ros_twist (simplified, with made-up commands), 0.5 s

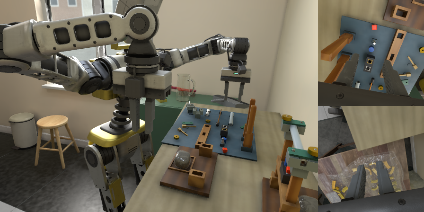R 401 -330 323, 0 0 -100, 95 30 0, 20. L 403 230 249, 1 0 -100, -95 -32 -1, 43. Base. Camera 696 -662 532, -57 75 -34, 79 61 2

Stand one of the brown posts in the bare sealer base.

right_twist: {linear: {x: 0.000, y: 0.000, z: 0.000}, angular: {x: 0.00, y: 0.00, z: 0.00}}
right_gripper: {position: 0.020}
left_twist: {linear: {x: 0.073, y: 0.211, z: 0.007}, angular: {x: -0.02, y: 0.01, z: -0.03}}
left_gripper: {position: 0.043}
cmd_vel: {linear: {x: 0.000, y: 0.000}, angular: {z: 0.000}}
